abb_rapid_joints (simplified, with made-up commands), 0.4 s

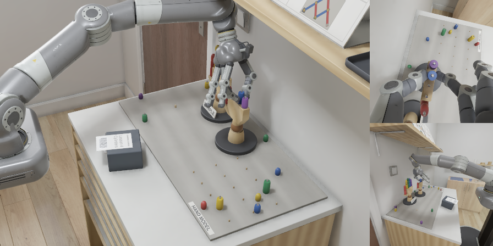R joints -36 72 -76 53 9 96 127, 784 -12 210, 5 -51 -86, -98 -20 6, 13, tips 0 -19 175, 30 99 175, 0 17 177, -30 108 171. Torso joints 735. Base. Camera 100 -1262 1127, 30 75 -59, 93 -37 0
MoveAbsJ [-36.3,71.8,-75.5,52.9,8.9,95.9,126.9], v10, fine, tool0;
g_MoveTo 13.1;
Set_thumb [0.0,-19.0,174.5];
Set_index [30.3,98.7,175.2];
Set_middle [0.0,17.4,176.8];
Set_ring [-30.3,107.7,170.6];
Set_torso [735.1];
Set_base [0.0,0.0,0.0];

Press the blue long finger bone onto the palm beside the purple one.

MoveAbsJ [-36.2,72.6,-75.0,53.1,9.7,95.0,127.5], v30, fine, tool0;
g_MoveTo 0.0;
Set_thumb [0.0,6.8,161.5];
Set_index [30.3,98.6,175.3];
Set_middle [0.0,-21.2,154.7];
Set_ring [-30.3,107.5,170.8];
Set_base [0.1,0.0,0.0];
